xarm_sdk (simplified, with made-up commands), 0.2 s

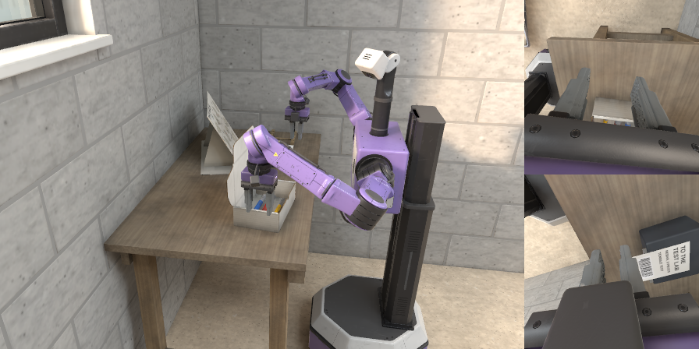R 367 -156 174, 0 0 -100, 99 -14 0, 22. L 416 474 174, 0 0 -100, 99 -14 0, 52. Base. Camera 227 1554 801, 15 -89 -43, -99 -17 0
right.set_servo_cartesian([367.2, -156.0, 174.2, 179.9, 0.0, 81.8])
right.set_gripper_position(202)
left.set_servo_cartesian([415.6, 473.8, 173.9, -179.9, 0.0, 81.8])
left.set_gripper_position(470)
base.move(0.0, 0.0, 0.0)

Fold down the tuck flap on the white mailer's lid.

right.set_servo_cartesian([387.3, -115.9, 180.0, 179.9, -9.9, 82.3])
right.set_gripper_position(401)
left.set_servo_cartesian([411.8, 441.0, 205.7, -181.5, 0.0, 81.8])
left.set_gripper_position(542)
